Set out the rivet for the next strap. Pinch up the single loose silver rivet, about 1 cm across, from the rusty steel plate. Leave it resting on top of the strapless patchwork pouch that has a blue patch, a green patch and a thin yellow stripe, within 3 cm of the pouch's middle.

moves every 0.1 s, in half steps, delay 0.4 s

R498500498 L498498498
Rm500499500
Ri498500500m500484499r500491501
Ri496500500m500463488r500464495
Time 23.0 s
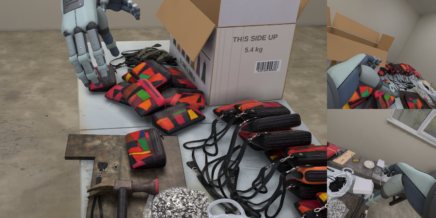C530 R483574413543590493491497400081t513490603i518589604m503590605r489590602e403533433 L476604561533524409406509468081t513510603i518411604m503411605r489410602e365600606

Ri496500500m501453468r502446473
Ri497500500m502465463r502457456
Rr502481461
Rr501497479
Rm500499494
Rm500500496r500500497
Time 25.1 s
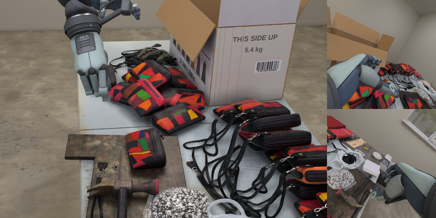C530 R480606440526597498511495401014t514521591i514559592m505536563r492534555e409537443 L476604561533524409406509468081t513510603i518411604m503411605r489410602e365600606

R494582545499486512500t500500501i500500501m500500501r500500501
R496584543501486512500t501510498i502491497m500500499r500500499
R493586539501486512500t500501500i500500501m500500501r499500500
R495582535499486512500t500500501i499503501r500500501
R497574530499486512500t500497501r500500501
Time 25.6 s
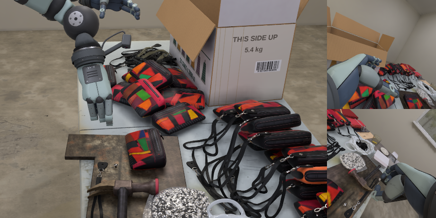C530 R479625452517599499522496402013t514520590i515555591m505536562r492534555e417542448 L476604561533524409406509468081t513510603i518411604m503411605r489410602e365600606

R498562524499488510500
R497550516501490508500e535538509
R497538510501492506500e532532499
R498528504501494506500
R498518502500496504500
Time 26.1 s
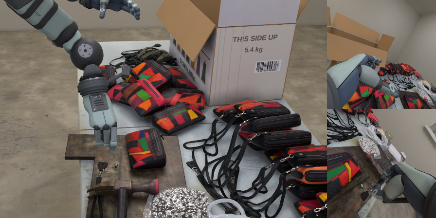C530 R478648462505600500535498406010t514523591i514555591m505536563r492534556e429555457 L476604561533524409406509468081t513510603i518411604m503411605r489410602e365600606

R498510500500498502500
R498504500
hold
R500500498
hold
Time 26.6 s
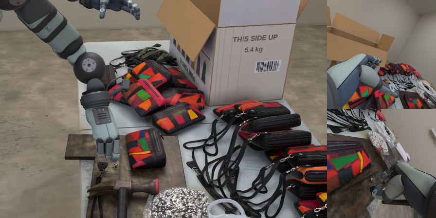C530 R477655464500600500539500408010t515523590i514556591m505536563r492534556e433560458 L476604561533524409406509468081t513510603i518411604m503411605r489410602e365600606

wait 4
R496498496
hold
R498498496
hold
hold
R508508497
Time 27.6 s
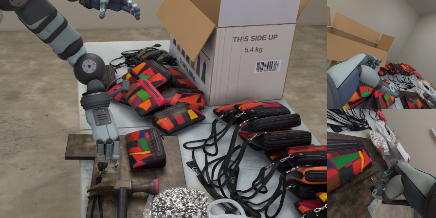C530 R477655464500600500540500408010t515523590i514556591m505536563r492534556e433560458 L476604561533524409406509468081t513510603i518411604m503411605r489410602e365600606

R514518495
R516528495
R512532495
R506528495
R502518498
hold
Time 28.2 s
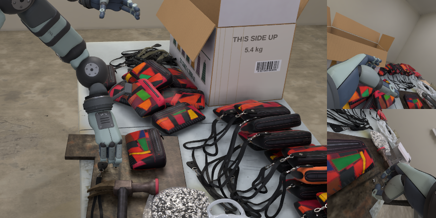C530 R480659464500600500539500408010t515523590i514556591m505536563r492534556e435562458 L476604561533524409406509468081t513510603i518411604m503411605r489410602e365600606

R498504500e508510497
Ri500500501e510510495
R498504498
hold
hold
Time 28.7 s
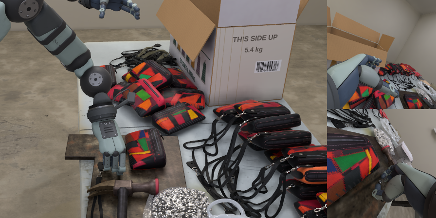C530 R481663463500600500539500408010t514523590i515556591m505536563r492534556e438566458 L475604561533524409406509468081t513510603i518411604m503411605r489410602e365600606

R498496500i500501502
R498488502t500501500i500499501
R498488500t500505500i500495500
hold
Ri501495500
R498498498i501495500
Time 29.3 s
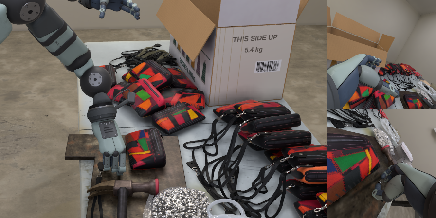C530 R481662464500600500539500408011t514523590i515556592m505536563r492534556e438565458 L476604561533524409406509468081t513510603i518411604m503411605r489410602e365600606

Rt500501500i501495500
Rt500501500i500495500
Rt500503500i500495500
Rt500499500i500499499
Rt500501499i500498498m500500498r500500498
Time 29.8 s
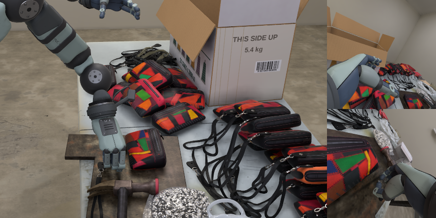C530 R481661464500600500539500408003t515528590i515550592m505536563r492534556e438565458 L476604561533524409406509468081t513510603i518411604m503411605r489410602e365600606

hold
R498494498t500503499i500497499m500500497r500500497
R498486498m500500497
R500476498r500500498
R502470500r500501498
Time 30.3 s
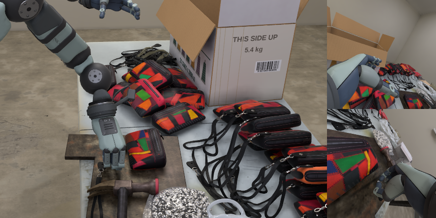C530 R481661464500600500539500408000t514528590i516546591m505536562r492534555e437565458 L476604561533524409406509468081t513510603i518411604m503411605r489410602e365600606

R504462502m500500499
R505458506
R507462507
R508470505
R506482501
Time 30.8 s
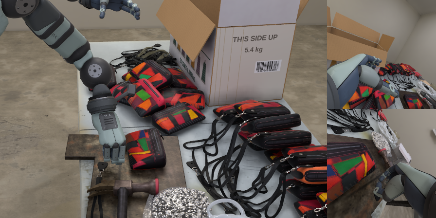C530 R481656464500600500539500408000t514528591i516544591m505536558r492534551e435561457 L476604561533524409406509468081t513510603i518411604m503411605r489410602e365600606

hold
hold
R500500498
hold
hold
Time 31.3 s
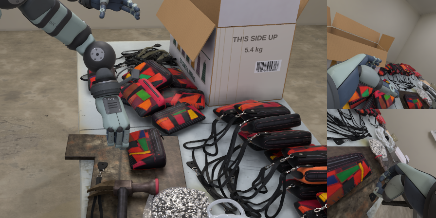C530 R483648466500600500539500408000t514528591i516544591m505536558r492535551e433559458 L476604561533524409406509468081t513510603i518411604m503411605r489410602e365600606

R507494505500492500500
R519490514500484500500
R535488527500476500500
R545490536500472500500e509520513
R550498538500468500500e515526511
R545510534502468500500e519528506
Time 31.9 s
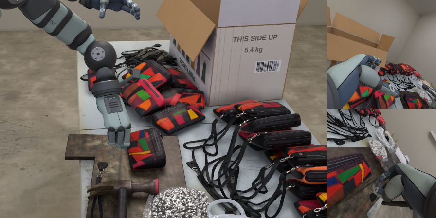C530 R484648466500600500541500409000t514528591i516544591m505536558r492535551e433559458 L476604561533524409406509468081t513510603i518411604m503411605r489410602e365600606

R532518525502474500500e520528502
R520522516502482498500e520526500
R511522507500492498500
R504520504t501504498i500499500
R500514500
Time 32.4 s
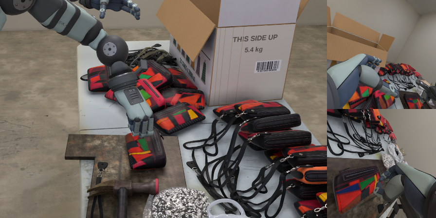C530 R496648476500600500565500424000t514528591i516544591m505536558r492535551e436565461 L476604561533524409406509468081t513510603i518411604m503411605r489410602e365600606

hold
R498502496
hold
hold
hold
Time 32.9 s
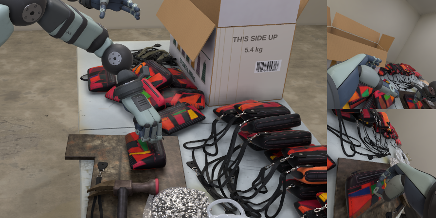C530 R498653478500600500569500427000t514529591i516544591m505536558r492535551e437568461 L476604561533524409406509468081t513510603i518411604m503411605r489410602e365600606

Rt500502499i500499500
Rt499500500i500499500
Rt500499500i500501500
Rt500499500
Rt501499500i500502500
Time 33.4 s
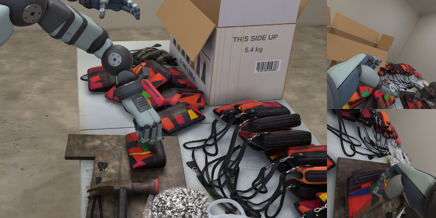C530 R498653478500600500569500427000t515529591i516544591m505536558r492535551e438568461 L476604561533524409406509468081t513510603i518411604m503411605r489410602e365600606

Rt500498500i499503500m500500501
Rt500495500i499508500m500500502r500499502
Rt500496500r500499503
Rt500499500m500500502r500499504
Rm500500502
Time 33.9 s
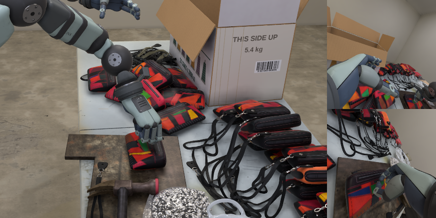C530 R498653478500600500568500427001t515527591i516546591m505536558r492535551e438568461 L476604561533524409406509468081t513510603i518411604m503411605r489410602e365600606

R498494498m500500502
R498484498i500501500m500500502
R498470496
R494456497502500498500
R490448495505498490500
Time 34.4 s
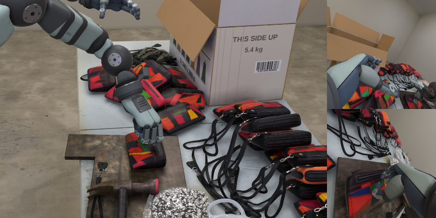C530 R498653478500600500568500427008t515524591i515553591m505536561r492533555e438568461 L476604561533524409406509468081t513510603i518411604m503411605r489410602e365600606

R483442491510498481500
R477442488512500475500
R473444484511502471500
R469448485511502471500
R464450483513500471500
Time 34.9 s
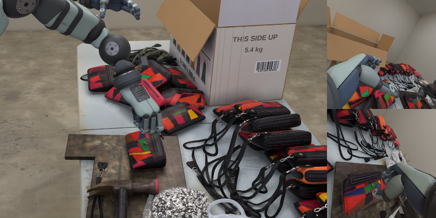C530 R497645477503600501569499428008t515525591i515554591m505536562r492533555e435562459 L476604561533524409406509468081t513510603i518411604m503411605r489410602e365600606

R462456481512500475500
R464464483510500479500
R473474486507500485500
R483484491503500490500
R492492495
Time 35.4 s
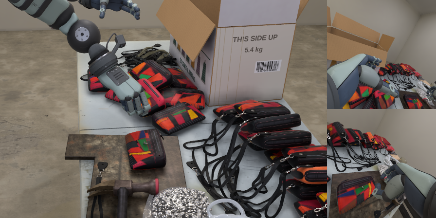C530 R490629474530594513567489427008t515525591i515554591m505536562r492533555e425547447 L476604561533524409406509468081t513510603i518411604m503411605r489410602e365600606

R496496496
R498498496502500500500
hold
hold
hold
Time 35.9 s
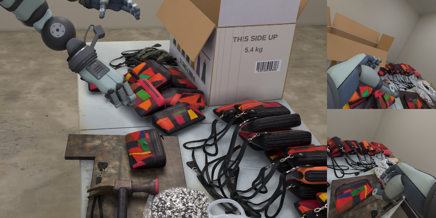C530 R486625472540590517566485426008t515525591i515554591m505536562r492533555e421543444 L476604561533524409406509468081t513510603i518411604m503411605r489410602e365600606

hold
hold
hold
hold
hold
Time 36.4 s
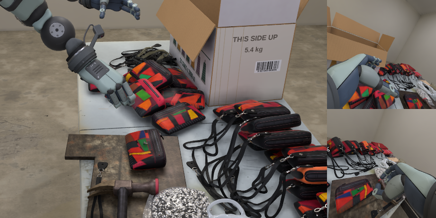C530 R485624472540590518566486426008t515525591i515554591m505536562r492533555e421543444 L476604561533524409406509468081t513510603i518411604m503411605r489410602e365600606

hold
hold
hold
hold
hold
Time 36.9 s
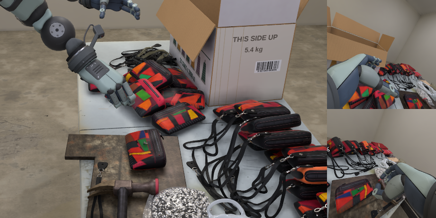C530 R486624472540590518566486426008t515525591i515554591m505536562r492533555e421543444 L476604561533524409406509468081t513510603i518411604m503411605r489410602e365600606

done
